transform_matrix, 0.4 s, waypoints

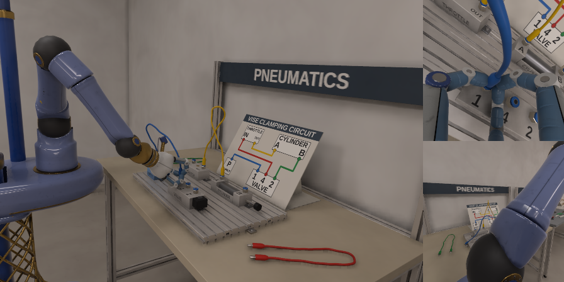R 418 -313 84, 82 15 -55, 17 -99 -1, 9, tips 0 -16 132, 10 7 130, -2 9 129. Base. Camera -78 -1221 461, 54 81 -23, 84 -55 6
matrix: 0.546 0.172 0.820 0.418 0.088 -0.985 0.148 -0.313 0.833 -0.009 -0.553 0.084; gripper: 0.009; thumb: 0.000 -0.016 0.132; index: 0.010 0.007 0.130; middle: -0.002 0.009 0.129
base: 0.000 0.000 0.000

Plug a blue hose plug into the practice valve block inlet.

matrix: 0.608 0.169 0.775 0.417 0.097 -0.986 0.138 -0.316 0.788 -0.009 -0.616 0.069; gripper: 0.000; thumb: 0.000 0.003 0.119; index: -0.007 -0.004 0.114; middle: 0.009 -0.005 0.114
